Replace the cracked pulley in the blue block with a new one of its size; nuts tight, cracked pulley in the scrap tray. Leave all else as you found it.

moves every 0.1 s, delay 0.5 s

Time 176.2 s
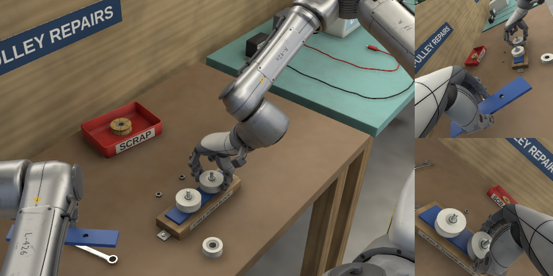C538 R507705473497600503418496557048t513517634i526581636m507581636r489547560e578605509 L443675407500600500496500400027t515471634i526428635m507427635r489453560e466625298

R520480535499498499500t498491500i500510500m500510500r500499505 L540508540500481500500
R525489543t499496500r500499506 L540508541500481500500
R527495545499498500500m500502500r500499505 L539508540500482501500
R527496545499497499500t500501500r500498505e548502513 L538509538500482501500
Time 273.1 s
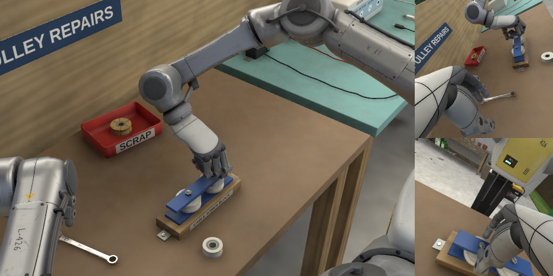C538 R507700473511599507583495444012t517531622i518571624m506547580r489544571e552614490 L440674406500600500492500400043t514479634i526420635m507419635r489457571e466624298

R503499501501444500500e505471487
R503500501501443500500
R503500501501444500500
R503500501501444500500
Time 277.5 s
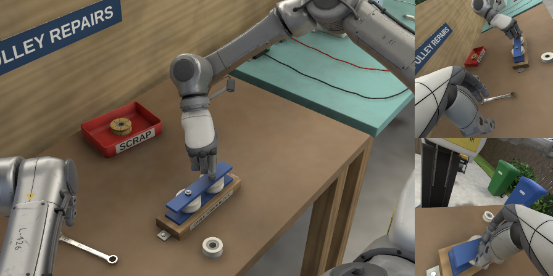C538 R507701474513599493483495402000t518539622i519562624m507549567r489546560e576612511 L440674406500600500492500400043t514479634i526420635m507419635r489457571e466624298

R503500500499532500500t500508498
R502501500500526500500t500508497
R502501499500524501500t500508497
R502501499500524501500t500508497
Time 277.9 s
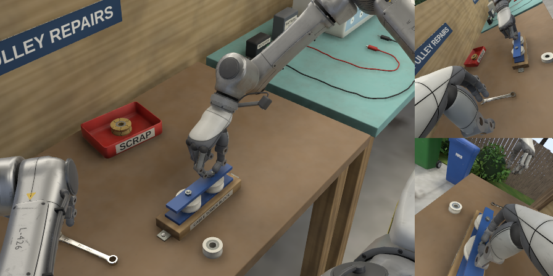C538 R507701474503599486417495444000t518539622i519562624m507549567r489546560e594604517 L440674406500600500492500400043t514479634i526420635m507419635r489457571e466624298

R503501500500522500500t500506498i501494497
R502501500500514500500t500502499i500498499
Rt500499500i500501500
R502500500500501500500
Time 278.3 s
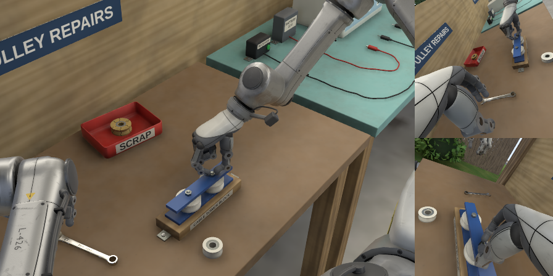C538 R507701474497599486402495483000t518539622i519562624m507549567r489546560e596599515 L440674406500600500492500400043t514479634i526420635m507419635r489457571e465624299

Rt500499500
Rt500498500i500502500
Rt499496500i499504500
Rt499493500i499507500m500499504r500499503
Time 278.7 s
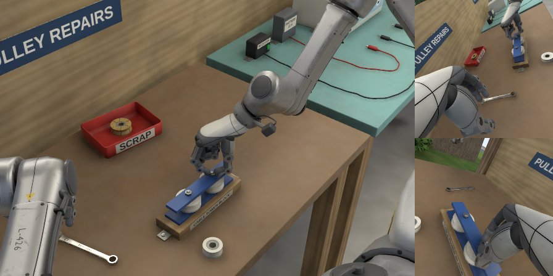C538 R507701474494599487400494504000t518539622i519562624m507549567r489546560e595597514 L440674406500600500492500400043t514479634i526420635m507419635r489457571e466624299

Rt499493500i499506500m500498507r500499506
Rm500498508r500499506
Rm500499507r500499506
Rm500500505r500498505
Rm500501504
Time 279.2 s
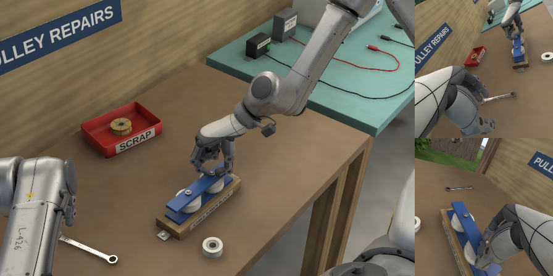C538 R507701474494599487400494504005t517536622i518566624m507549567r489546561e595597514 L440674406500600500492500400043t514479634i526420635m507419635r489457571e466624298

hold
Rr500500501
hold
hold
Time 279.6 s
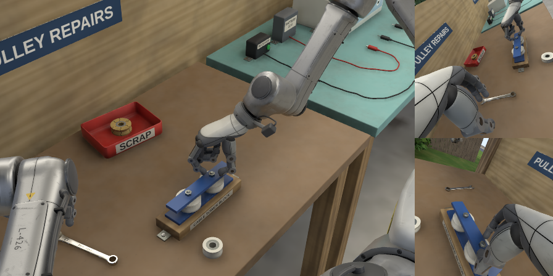C538 R507701474494599487400494504013t516530622i518571624m507546577r489545569e595597514 L440674406500600500492500400043t514479634i526420635m507419635r489457571e466624298

R501494500
R501487500
R502480500
R502478499
R501481499
R501487500
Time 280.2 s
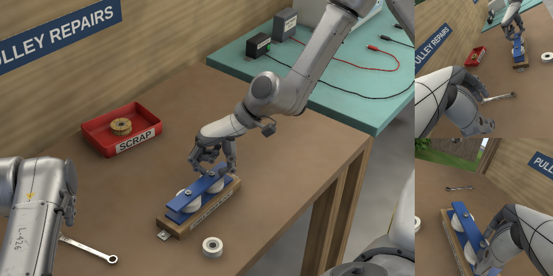C538 R507700474494599487400494504013t516530622i518571624m507547580r489543571e595596514 L440674406500600500492500400043t514479634i526420635m507419635r489457571e466624298

R501493500
hold
R502499500
hold
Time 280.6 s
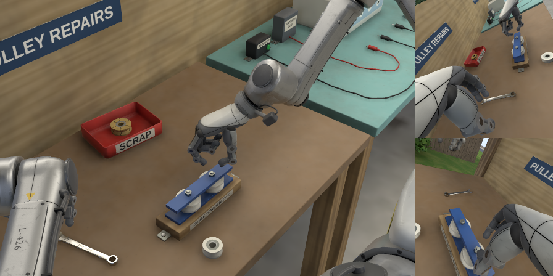C538 R507692473494599487400494504013t516530622i518571624m507547580r489543571e597589511 L440674406500600500492500400043t514479634i526420635m507419635r489457571e466624298

B500501500
B500509500
B501523500
B502533500
B501532500
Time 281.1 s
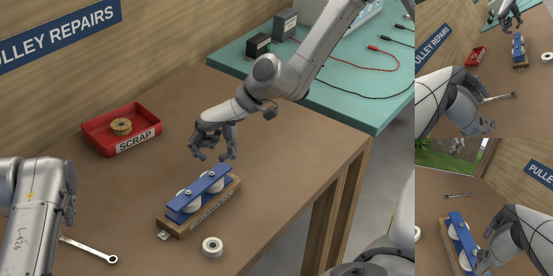C538 R507691474494599487400494504013t516530622i518571624m507547580r489543571e598588510 L440674406500600500492500400043t514479634i526420635m507419635r489457571e466624299

B501520501
hold
hold
hold
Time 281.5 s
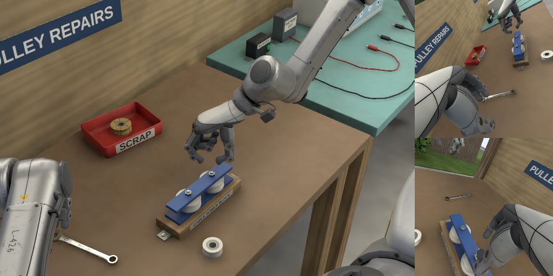C538 R503691468493599486400494504013t516530622i518571624m507547580r489543571e592588504 L435674401500600499491499400043t514479634i526420635m507419635r489457571e460624293

hold
hold
hold
hold
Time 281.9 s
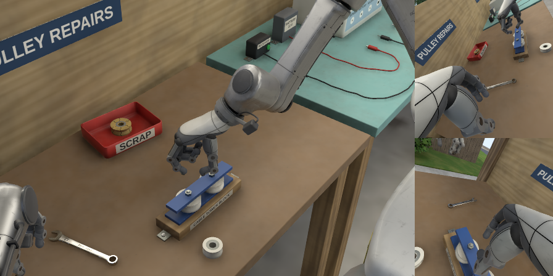C538 R498691464494599487400495504013t516530622i518571624m507547580r489543571e589588501 L431674396500600500492500400043t514479634i526420635m507419635r489457571e456624289

hold
R501499501
R493500496500496500500
R483500490500491500500
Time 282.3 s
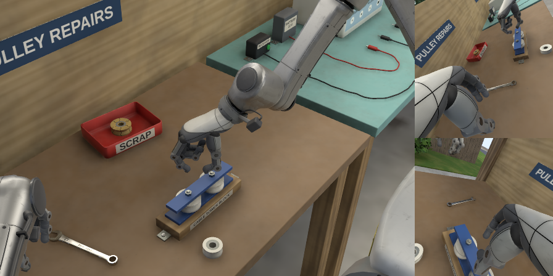C538 R498691463494599487400495504013t516530622i518571624m507547580r489543571e589588501 L431675396500600500492500400043t514479634i526420635m507419635r489457571e457624289

R471501484500486500500
R461501480500481500500
R455501477500478501500
R452500475500476501500
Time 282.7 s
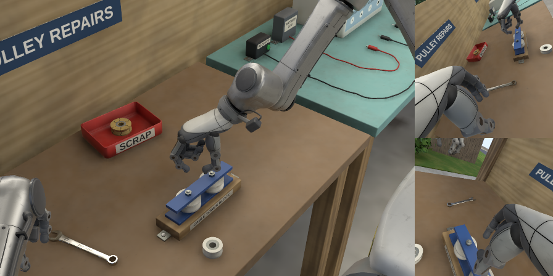C538 R497691463494599487400494502013t516530622i518571624m507547580r489543571e587588500 L431674396500600500492500400043t514479634i526420635m507419635r489457571e457624289

R451501475499476501500
R451500475499476501500
R451501475500477501500
R451501475500476501500
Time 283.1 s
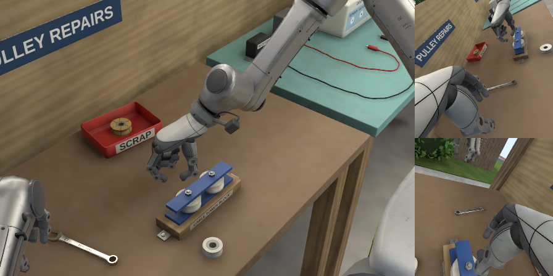C538 R481691455498599486403495476013t516530622i518571624m507547580r489543571e573592496 L431674396500600500492500400043t514479634i526420635m507419635r489457571e457624289

R453504476500476501500
R455506477500477501500
R468518482500484501500e463564467
R482530489500492501500e478565481
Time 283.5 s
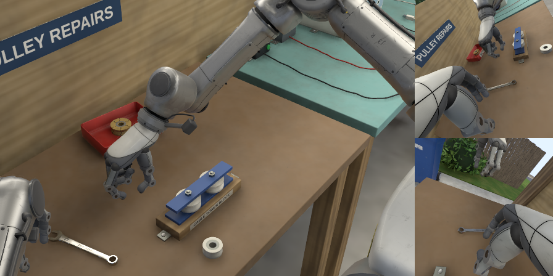C538 R460692445504599486417495444013t516530622i518571624m507547580r489543571e552601485 L431674396500600500492500400043t514479634i526420635m507419635r489457571e457624289

R494531498e490550492
R500522501e494529494
R502510501500500501500 Le498502503
hold
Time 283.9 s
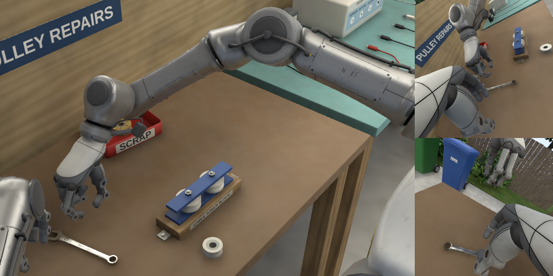C538 R442697435508599488440495420013t516530622i518571624m507547580r489543571e533621468 L431674396500600500492500400043t514479634i526420635m507419635r489457571e457624289

hold
R501497501
R503501501
R503508500
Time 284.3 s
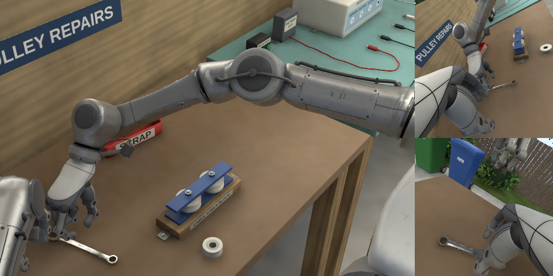C538 R439706435508599487441494419013t516530622i518571624m507547580r489543571e531634467 L431674396500600500492500400043t514479634i526420635m507419635r489457571e457623289

R503515499
R502518498
R502517499
R502513499
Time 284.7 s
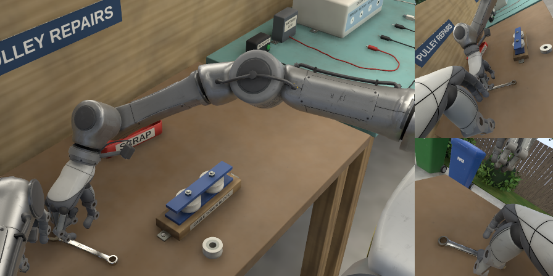C538 R439707434508599487441494419013t516530622i518571624m507547580r489543571e531635467 L431674396500600500492500400043t514479634i526420635m507419635r489457571e457624289

R503508500
R503506500
R502506500t500501500i500498500
R502504500t501505500i501495500
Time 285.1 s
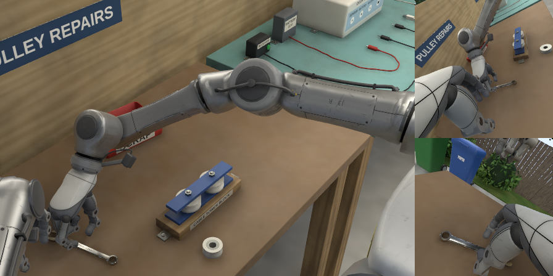C538 R439714434508599487441494419013t516530622i518571624m507547580r489543571e530640466 L431674396500600500492500400043t514479634i526420635m507419635r489457571e457624289

Ri501495500
Rt501505500i501494500
Rt501505500i501495500
Ri501495500
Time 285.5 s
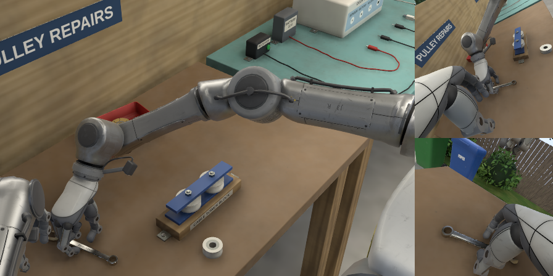C538 R440718434508599487441494419013t516530622i518571624m507547580r489543571e530643465 L431674396500600500492500400043t514479634i526420635m507419635r489457571e457624289

Rt501504500i500496499
Rt500501499
Rt500504498i500495497m500500497r500500497
hold
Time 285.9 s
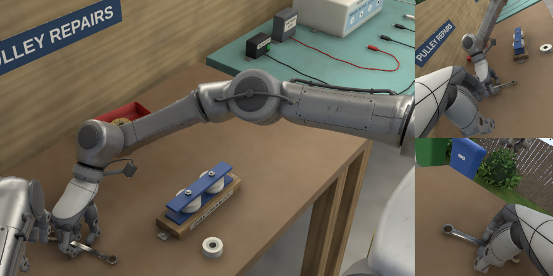C538 R440718434508599487441494419003t517536622i519564624m507547580r489543571e530644465 L431674396500600500492500400043t514479634i526420635m507419635r489457571e457624289

Rt500505499m500500496r500500497
R502497500t500504499m500500497r500500497
R502494500t500504499m500500497r500500497
R502490500t500504499m500500497r500500497
R503485500 L503499500t500499500i500500501
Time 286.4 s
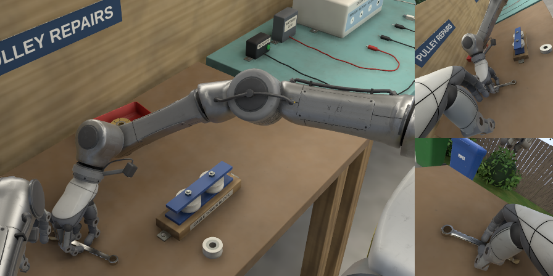C538 R440718434508599487441494419000t518538621i519561623m507547578r489543569e530644465 L431674396500600500492500400043t514479634i526420635m507419635r489457571e457624289

R503474500t500504499m500500497r500501497 L509500505497505501500t501495500i500504500m500504500
R503463500 L517501511494511501500t501492500i500507500m500507500
R502456500t500504499i501496499m500501497r500501498e501472500 L529503521489518502500t502490500i500510500m500510500
R504455502e501471500 L538505527486524504500t501494500
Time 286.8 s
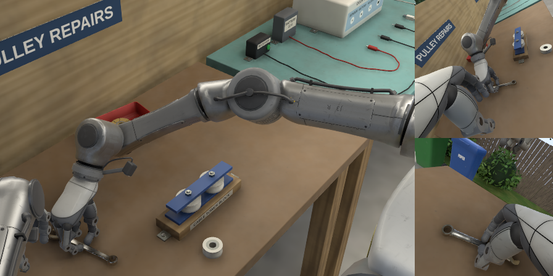C538 R439717434508599487441494419000t518538622i519562623m507548574r489544565e530642465 L431674396500600500492500400043t514479634i526420635m507419635r489457571e457624289

R513462507499497499500e507474506 L545506531484529506500t500497499i499501500m500501500r500500499
R525472515499493500500t500505498i500495498r500501500 L549506533484531508500t500501500i499501500m500500501r500499500
R534486520500490500500 L551507533484532510500t500498500i500504500m500503500r500500501
R539495523500489500500 L551507532485532512500i500504500m500505500r500500501e494497573
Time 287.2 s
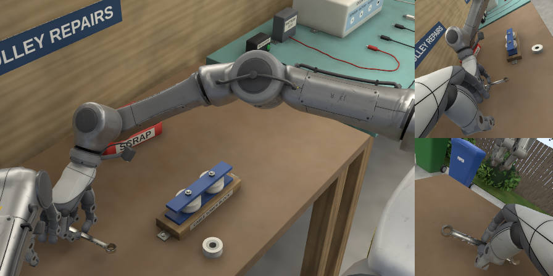C538 R440703434507599488441494419000t518538622i519561623m507548570r489545562e531631468 L437676400498600491477491403028t515471634i526427635m507427635r489457571e453626296

R541499524500488499500 L551507531487531514500t500499500i500501500m500501500
R541500524500488499500 L551507530489531515500t500497499i500502499m500502499r500500499
R541500524500488499500 L551508529491531516500t500501500i500501500m500501500
R541501524500488499500t500506498i501495498 L551508528493531517500i500499500m500499500
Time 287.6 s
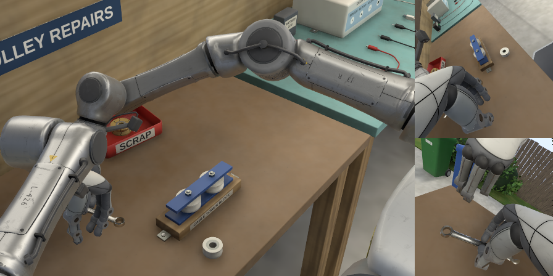C538 R448691439508599488448494415000t518538622i519561624m507548569r489546562e537619475 L456679413478594474441466427022t515469634i525431635m507430635r489456571e446628323

R541501524500488499500 L551508527495531517500t500498500i500501500m500501500r500500499
R541501524500488499500t500506498e519496517 L550509526497532517500t500494499i500503499m500503499r500500497
R540501524500488499500t500505498e518496515 L549509526499532518500t500494499m500503499r500500497
R540500524500488500500t500505498 L548509525502531518500t500502501i500499501m500499501r500500502
